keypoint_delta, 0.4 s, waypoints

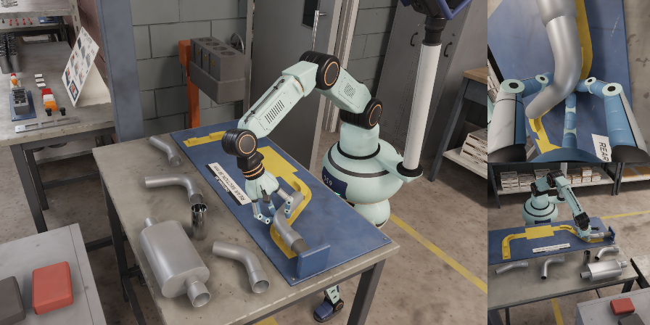R 122 711 856, 45 89 -9, -83 46 32, 30, tips 0 -33 146, 13 12 142, -13 12 143. Base. Camera 748, 2 53 85, 100 -4 0

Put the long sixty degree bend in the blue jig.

R499499501487507506513493496t500535483i502477493m500475492 B500500500
